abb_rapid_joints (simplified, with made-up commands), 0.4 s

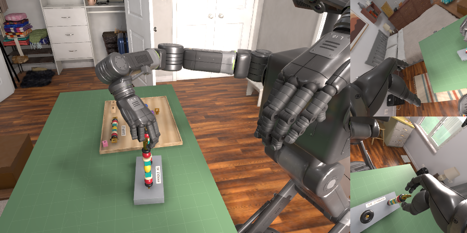R joints 95 37 -84 74 125 -87 -70, 490 -142 212, -1 0 -100, -33 94 0, 34, tips 15 22 124, 24 71 125, 6 71 125, -10 41 66, -21 40 59. L joints 131 54 -76 113 98 -104 60, 364 218 438, 0 0 -100, -100 0 0, 96, tips 15 12 123, 21 -106 124, 4 -106 125, -13 -107 122, -28 -104 102. Torso joints 321. Base. Camera 665 437 643, -37 -78 -51, -91 43 0
T_ROB_R: MoveAbsJ [94.9,36.6,-83.7,74.3,125.4,-86.5,-69.7], v10, fine, tool0;
T_ROB_R: g_MoveTo 34.1;
T_ROB_R: Set_thumb [14.8,22.0,124.1];
T_ROB_R: Set_index [23.8,71.1,124.8];
T_ROB_R: Set_middle [6.3,71.0,125.5];
T_ROB_R: Set_ring [-9.8,40.6,65.8];
T_ROB_R: Set_little [-21.0,39.5,59.0];
T_ROB_L: MoveAbsJ [130.8,54.1,-76.4,113.3,97.8,-104.0,60.3], v10, fine, tool0;
T_ROB_L: g_MoveTo 96.0;
T_ROB_L: Set_thumb [15.1,12.0,123.1];
T_ROB_L: Set_index [21.1,-105.7,124.2];
T_ROB_L: Set_middle [4.0,-106.2,125.3];
T_ROB_L: Set_ring [-12.5,-106.9,121.5];
T_ROB_L: Set_little [-28.1,-104.4,102.2];
Set_torso [320.7];
Set_base [0.0,0.0,0.0];

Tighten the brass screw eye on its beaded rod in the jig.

T_ROB_R: MoveAbsJ [94.9,27.1,-83.1,61.1,126.2,-104.7,-94.2], v150, fine, tool0;
T_ROB_R: Set_thumb [14.8,21.7,123.8];
T_ROB_R: Set_index [23.7,71.2,124.8];
T_ROB_R: Set_middle [5.6,71.1,125.6];
T_ROB_R: Set_ring [-9.8,40.3,65.2];
T_ROB_R: Set_little [-20.7,39.6,59.1];
T_ROB_L: MoveAbsJ [131.0,54.0,-76.3,113.2,98.0,-104.1,60.4], v10, fine, tool0;
Set_torso [319.9];
